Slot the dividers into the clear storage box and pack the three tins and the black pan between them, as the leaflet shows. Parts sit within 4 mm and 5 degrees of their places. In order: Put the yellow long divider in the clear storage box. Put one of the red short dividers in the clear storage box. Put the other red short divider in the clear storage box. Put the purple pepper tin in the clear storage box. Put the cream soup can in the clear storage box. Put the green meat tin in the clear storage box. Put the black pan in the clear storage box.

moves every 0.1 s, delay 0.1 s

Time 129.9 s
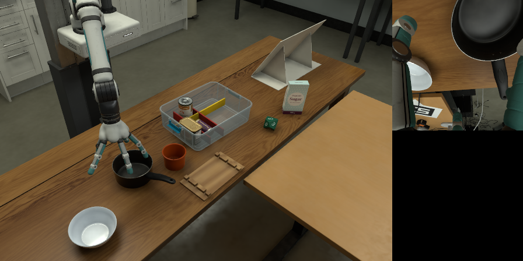C540 R436715466509597476593483468158t500410647i613463629m553573647r447573647l388464630e404591557

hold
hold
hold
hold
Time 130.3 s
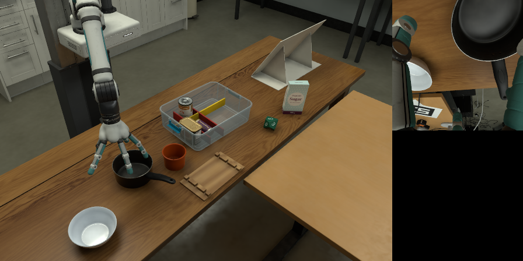C540 R436715466509597476593483468158t500410647i613463629m553573647r447573647l388464630e404591557

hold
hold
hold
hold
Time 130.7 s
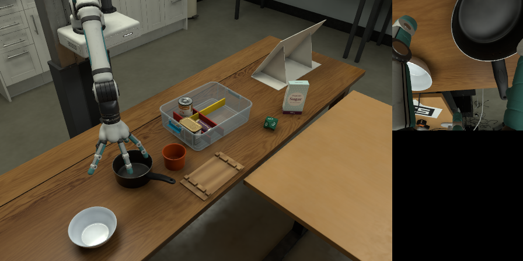C540 R436715466509597476593483468158t500410647i613463629m553573647r447573647l388464630e404591557

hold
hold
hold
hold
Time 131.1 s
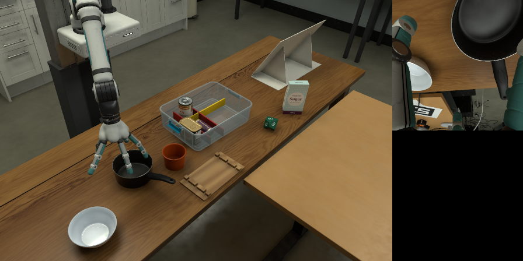C540 R436715466509597476593483468158t500410647i613463629m553573647r447573647l388464630e404591557

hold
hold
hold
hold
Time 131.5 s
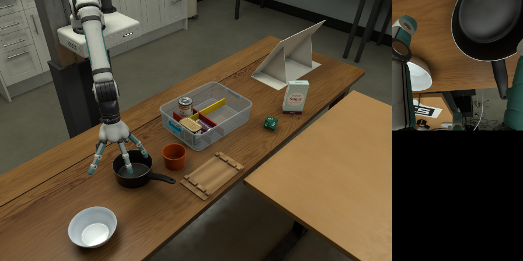C540 R436715466509597476593483468158t500410647i613463629m553573647r447573647l388464630e404591557

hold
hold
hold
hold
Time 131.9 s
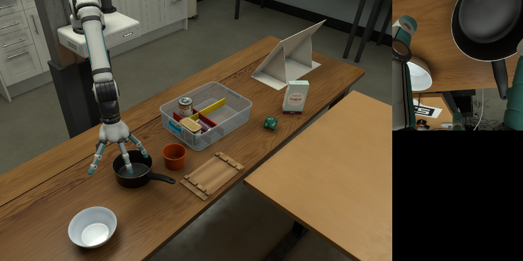C540 R436715466509597476593483468158t500410647i613463629m553573647r447573647l388464630e404591557

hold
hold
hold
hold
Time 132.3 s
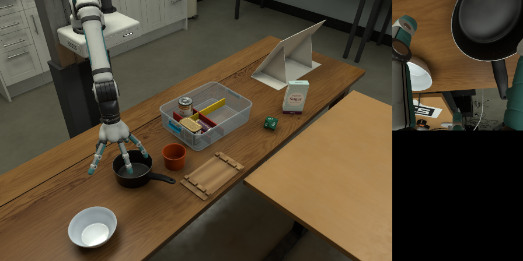C540 R436715466509597476593483468158t500410647i613463629m553573647r447573647l388464630e404591557

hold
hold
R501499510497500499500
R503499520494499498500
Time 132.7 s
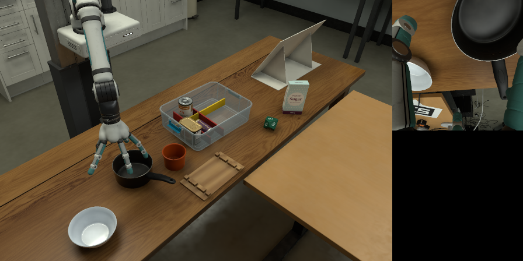C540 R436715466509597476593483468158t500410647i613463629m553573647r447573647l388464630e404591557

R504499531494498498500
R506499536495498498500
R506499536500498500500
R506499533504497501500
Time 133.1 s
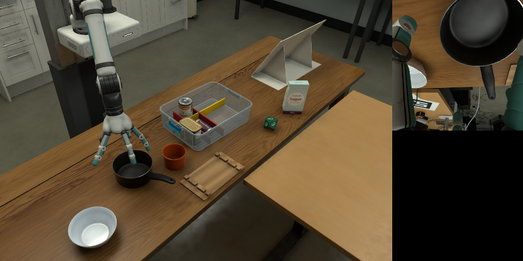C540 R438715477512594468593478471158t500410647i613463629m553573647r447573647l388464630e404583563

R504499526506497502500
R503499518506498502500
R501500510
R500499504
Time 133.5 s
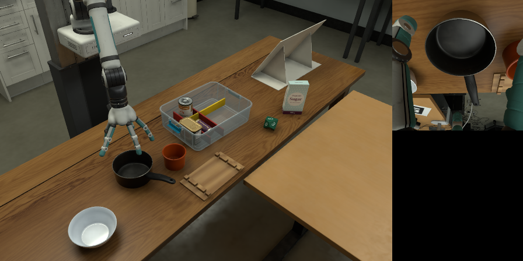C540 R440715488511596475595482473158t500410647i613463629m553573647r447573647l388464630e406580567

hold
hold
hold
hold
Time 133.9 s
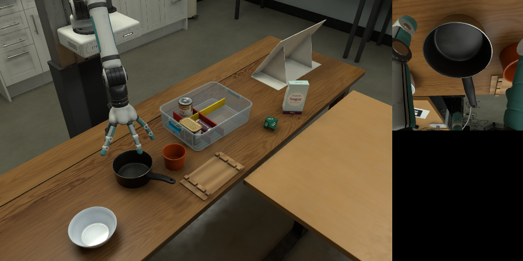C540 R440715489511597476595483473158t500410647i613463629m553573647r447573647l388464630e406579568

hold
Ri496501504l503501503
Ri488504510l512504509
Ri479507515l521507514
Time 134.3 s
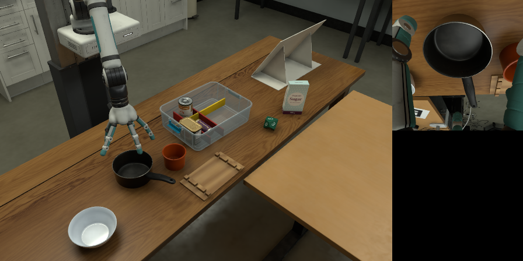C540 R440715489511597476595483473158t500410647i612463630m553573647r447573647l388464630e406579568

Ri477508514l522507513
Rl515505508
hold
hold
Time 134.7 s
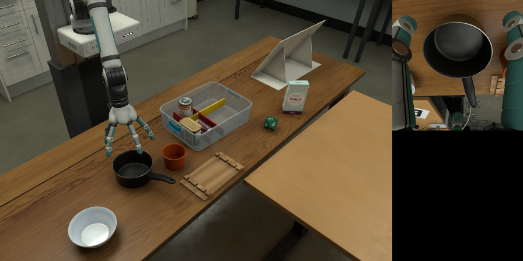C540 R440715489511597476595483473158t500410647i589471646m553573647r447573647l411471645e406579568

hold
R501507498503500501500
R502514494507500503500l501500500
R503522491510500504500
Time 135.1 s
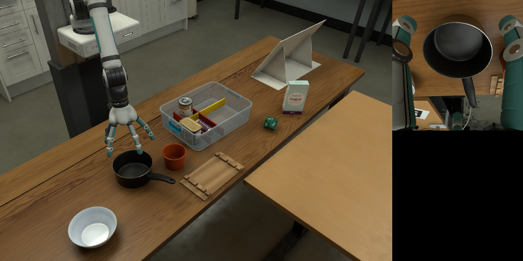C540 R440716489510597477595484473158t500410647i586472647m553573647r447573647l414472646e406581567

R504526489511500505500
R504528490511500505500
R504526491510500504500
R502524494507500503500
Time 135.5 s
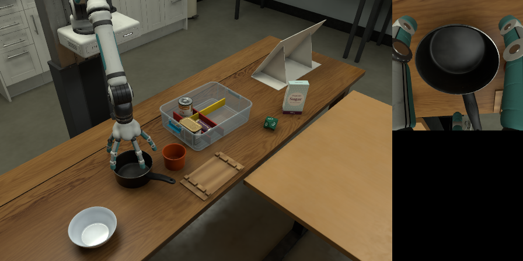C540 R442727485503600493596495471158t500410647i586472647m553573647r447573647l415472646e410595557

R500522497504500502500
R500519499
R500515501
R500509501
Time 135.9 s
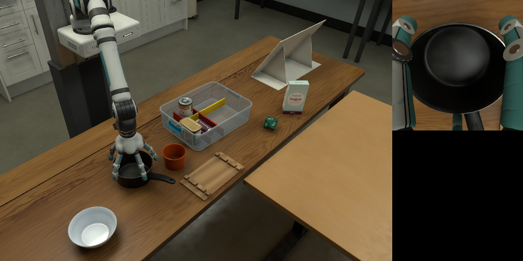C540 R442737483499600501596501471158t500410647i586472647m553573647r447573647l415472646e412606552

hold
hold
hold
hold
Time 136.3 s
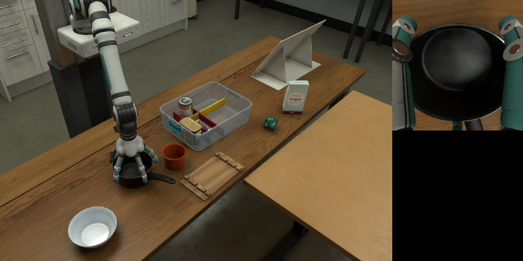C540 R442739483500600501596501471158t500410647i586472647m553573647r447573647l415472646e413608552

hold
Rt500501500i498500500m499498500r501499500l502501500
Rt500505500i495501500m497496500r503496500l505502500
Rl505502500
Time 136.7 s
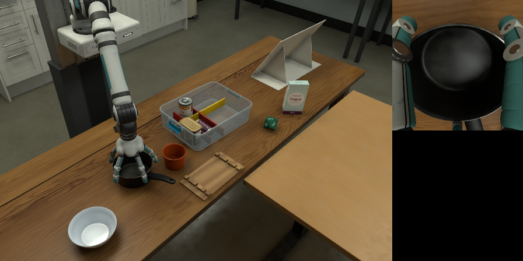C540 R442739483500600500596501471158t500411647i585472647m553573647r447572647l415473647e413608552

Rt500504500i496501500m498497500r502497500l505501500
R499498501499501500500t500503500i496501500m498497500r502497500l505501500
Rt500503500i496501500r502497500l505501500
Ri496501499m498497499r502498499l499500500
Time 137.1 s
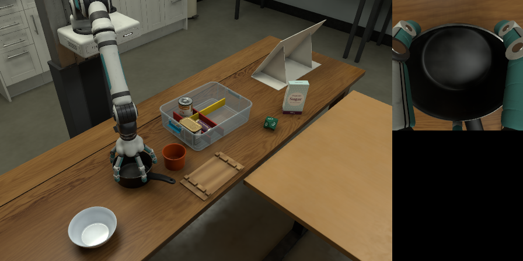C540 R442739483500600500596500471151t500416647i579474647m549568647r451567647l422475647e413607552

R500499501500500499500t500505501i491503502m495493502r505493502l510503502
Rt500521504i469510504m481474504r519474504l533511503
Rt500537502i449517499m468457499r532456499l554518496
R499498501t500541500i442519494m464451495r536451494l560519492
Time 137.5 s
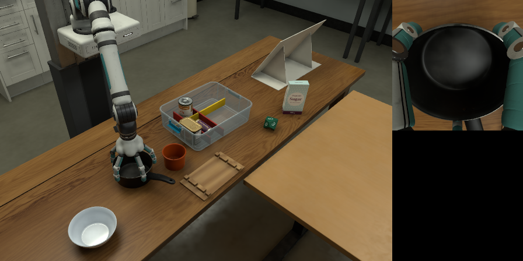C540 R442739483500600500595500470146t500419647i577475647m548565647r452565647l423475647e413607552

Ri442519494
hold
R500498500m465450494r535451494
hold
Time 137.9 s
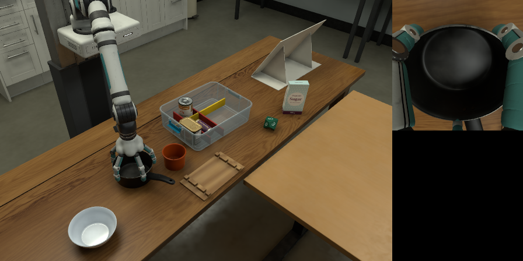C540 R442739483500600500595500470144t500420647i576476647m547565647r453565647l424476647e412607552

hold
hold
hold
hold
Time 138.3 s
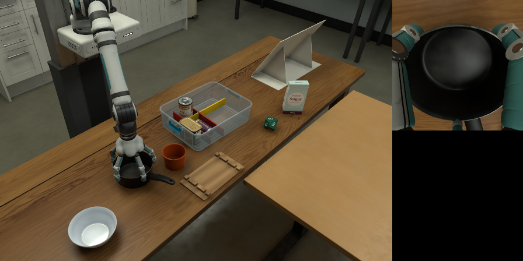C540 R442739483500600500595500470144t500420647i576476647m547565647r453565647l424476647e412607552

hold
R499497501
hold
hold
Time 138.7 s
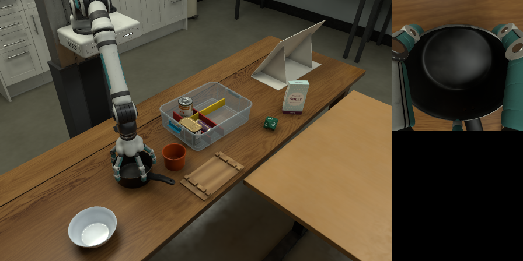C540 R442739483500600500595500470144t500420647i576476647m547565647r453565647l424476647e412607552

Ri442517494r535450494
hold
hold
hold
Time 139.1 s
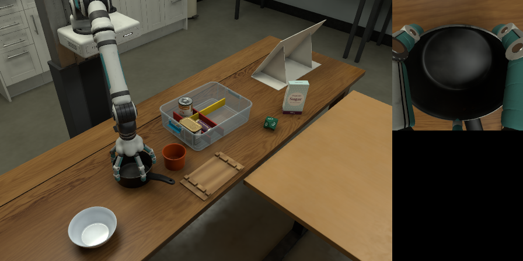C540 R442739483500600500595500470144t500420647i576476647m547565647r453565647l424476647e412607552

hold
hold
hold
hold
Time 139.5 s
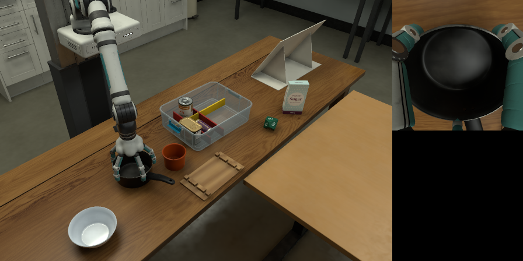C540 R442739483500600500595500470144t500420647i576476647m547565647r453565647l424476647e412607552

hold
hold
R500485501
R501471501500501500500
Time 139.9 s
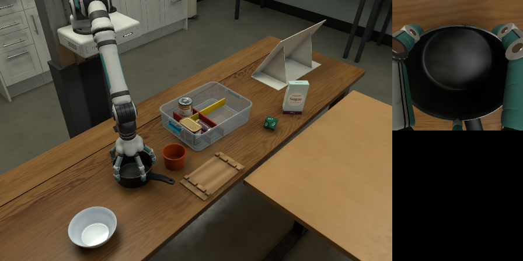C540 R442739483500600500595500470144t500420647i576476647m547565647r453565647l424476647e412607552

R504458504499503500500
R508452510500505500500
R516450516500508500500i442516494m466449494
R523454523500512500500
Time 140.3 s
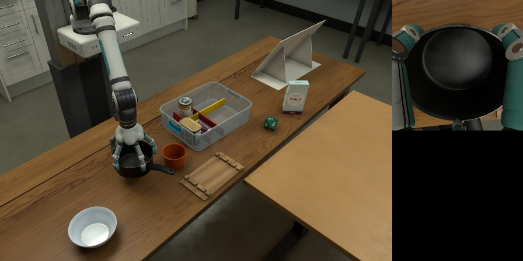C540 R444724485500600500594500466144t500420647i576476647m547565647r453565647l424476647e412596557

R530463529500515500500
R534471533500517500500
R536479534500519499500
R536484535500519499500
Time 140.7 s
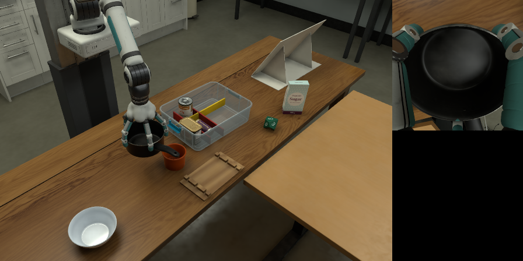C540 R456708496499600499585500447144t500420647i576476647m547565647r453565647l424476647e415584567

R536489536500519500500
R536493536500519500500
R536497535500519499500
R536500535500519499500
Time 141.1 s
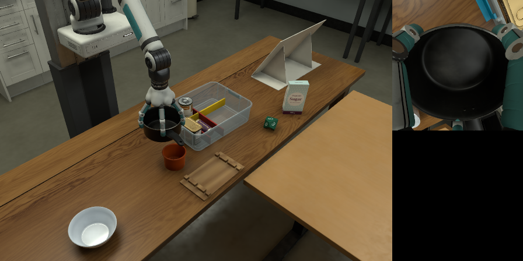C540 R472704511499600499566500425144t500420647i576476647m547565647r453565647l424476647e421580576

R536504536500519500500i442516494r534449494
R537506536500519500500
R536507535500519499500
R536506535500519499500
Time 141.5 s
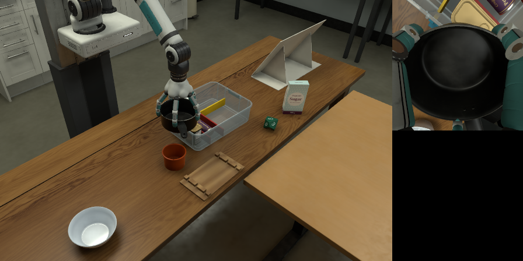C540 R488706526499600499542500409144t500420647i576475647m547565647r453565647l424476647e429581582

R536505535500519499500
R536504535500519499500
R535502534500519499500
R534500534500519500500
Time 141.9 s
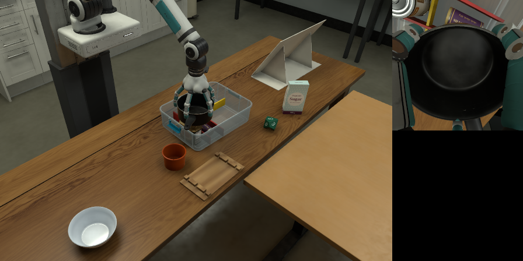C540 R503709542499600500515500401144t500420647i576475647m547565647r453565647l424476647e437584588

R534500534500519500500
R535499534500519499500
R534498534500519499500
R534497533500519499500
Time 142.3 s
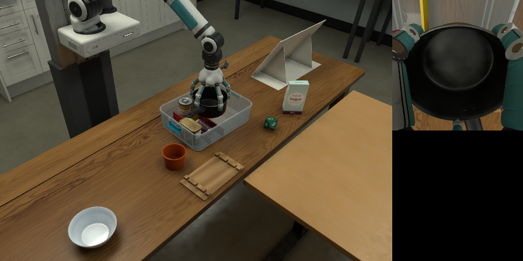C540 R519710556499600500487500401144t500420647i576475647m547565647r453565647l424476647e445588595

R531497531500518500500
R528496528500516500500
R522497522500512500500
R516497516500509499500m466450495r533449494
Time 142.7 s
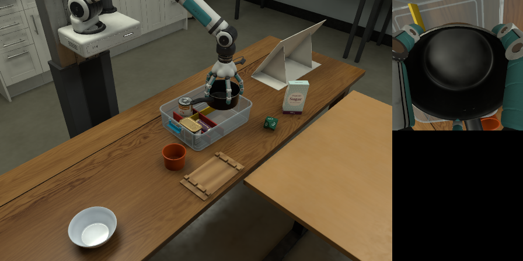C540 R533709570499600500461500408144t500420647i576475647m547565647r453565647l424476647e451593601

R508497509500505499500
hold
hold
hold
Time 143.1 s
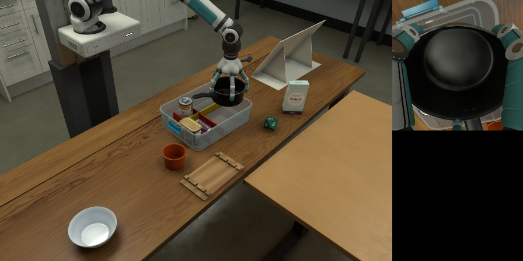C540 R537709574500600500453500412144t500420647i576476647m547565648r453565647l424476647e453596603

hold
hold
hold
R498498499
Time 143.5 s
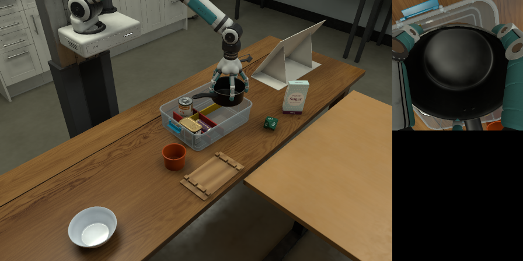C540 R537709574500600500453500412144t500420647i576476647m547565648r453565647l424476647e453596603

hold
hold
R498498500
hold
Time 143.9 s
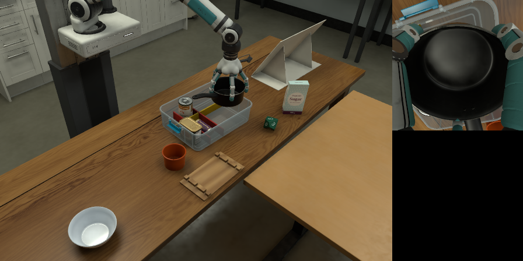C540 R537709574500600500453500412144t500420647i576476647m547565648r453565647l424476647e453596603

hold
hold
hold
hold
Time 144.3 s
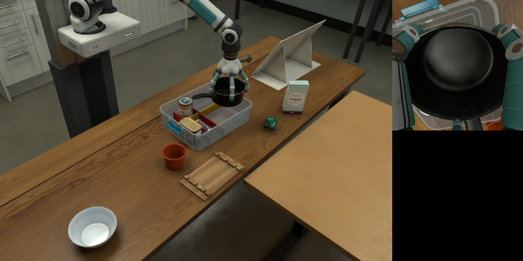C540 R537709574500600500453500412144t500420647i576476647m547565648r453565647l424476647e453595603

hold
hold
Ri442515494m467450495r532448494
hold
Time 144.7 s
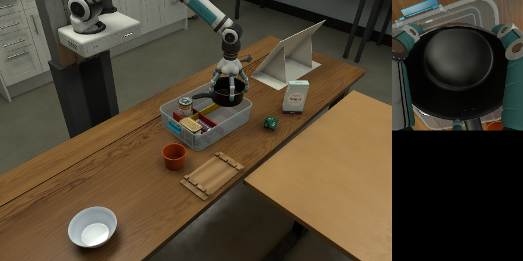C540 R537709574500600500453500412144t500420647i576476647m547565648r453565647l424476647e453595603

hold
hold
hold
hold
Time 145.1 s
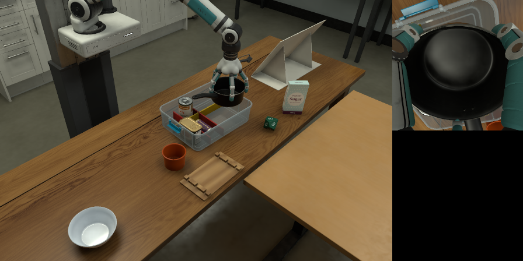C540 R537709574500600500453500412144t500420647i576475647m547565648r453564647l424476647e453595603

hold
hold
hold
hold
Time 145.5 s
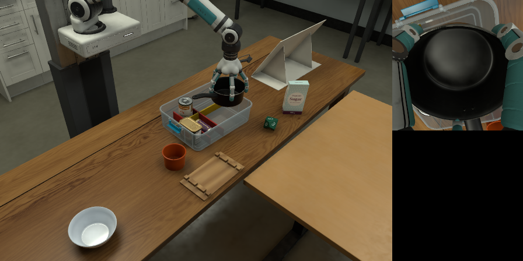C540 R537709574500600500453500412144t500420647i576475647m547565648r453564647l424476647e453595603

hold
hold
hold
hold
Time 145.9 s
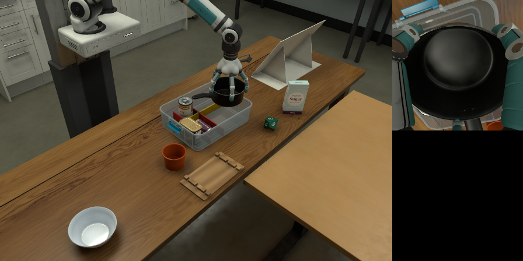C540 R537709574500600500453500412144t500420647i576475647m547565648r453564647l424476647e453595603

hold
Rt499540500m468451495
hold
hold
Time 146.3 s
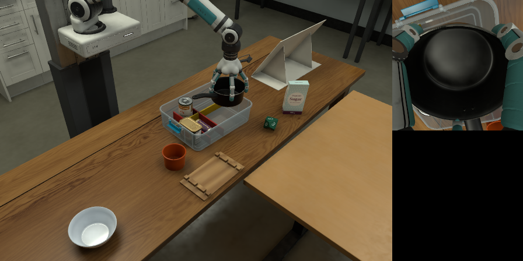C540 R537709574500600500453500412144t500420647i576475647m547565648r453564647l424476647e453595603

hold
hold
hold
hold
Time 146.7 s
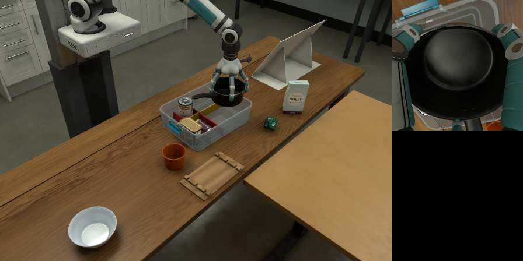C540 R537709574500600500453500412144t500420647i576475647m547565648r453564647l424476647e453595603

hold
hold
hold
hold
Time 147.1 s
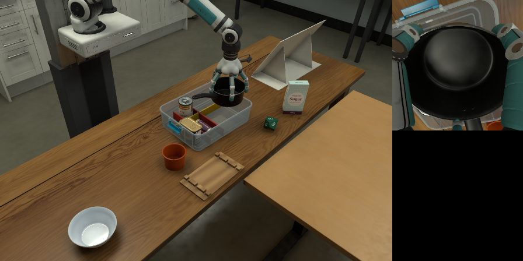C540 R537709574500600500453500412144t500420647i576475647m547565648r453564647l424476647e453595603

hold
hold
hold
Rt499540500i443514494m469451495l560519491
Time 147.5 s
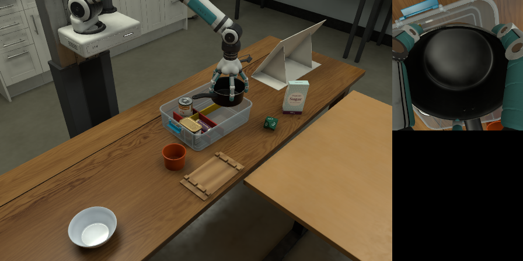C540 R537709574500600500453500412144t500420647i576475647m547565648r453564647l424476647e453595603

R498499500
R498507500499500501500
R498517500
R499526500
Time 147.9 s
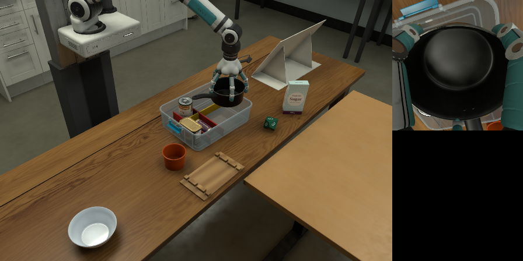C540 R537710574499600500453500412144t500420647i576475647m547565648r453564648l424476647e453596603

R499529500
R498531500
R498530500
R498528500
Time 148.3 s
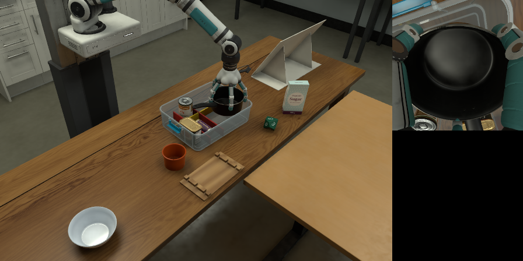C540 R537723574499600500453499412144t500420647i576475647m547565648r453564648l424476647e457604602

R499525500
R499519500
R498514501
R498508500
